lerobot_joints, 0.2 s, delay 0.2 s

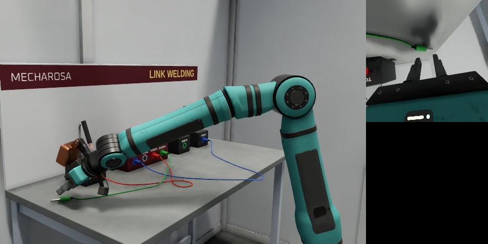R joints -47 10 103 -43 24 54, 672 573 49, 69 35 -63, -45 89 -1, 31. Base. Camera -324 1033 452, 70 -69 -17, -70 -71 2
{"j1.pos": -47.4, "j2.pos": 10.1, "j3.pos": 103.0, "j4.pos": -43.1, "j5.pos": 23.8, "j6.pos": 53.7, "grip.pos": 28, "forward.pos": 0.0, "left.pos": 0.0, "turn_left.pos": 0.0}

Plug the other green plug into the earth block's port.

{"j1.pos": -42.8, "j2.pos": 8.9, "j3.pos": 104.6, "j4.pos": -2.7, "j5.pos": 15.5, "j6.pos": 3.2, "grip.pos": 28, "forward.pos": 0.2, "left.pos": 0.0, "turn_left.pos": 0.0}
